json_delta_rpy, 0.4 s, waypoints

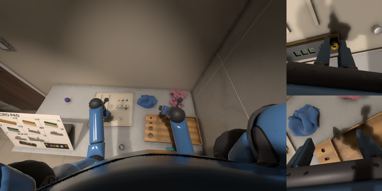R 384 -214 162, 49 -9 -87, -47 -86 -18, 94. L 440 227 44, 0 0 -100, -53 -85 0, 21. Base. Camera 99 -10 840, 53 -7 -84, -14 -99 0

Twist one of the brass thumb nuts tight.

{"right": {"position": {"x": -0.1, "y": 0.0, "z": 0.0}}, "left": {"position": {"x": -0.8, "y": -0.1, "z": -0.7}, "rotation": {"roll": 0.0, "pitch": 0.1, "yaw": 21.8}, "grip": 0.10}, "base": {"forward": -0.1, "left": 0.1, "turn_left": 0.0}}
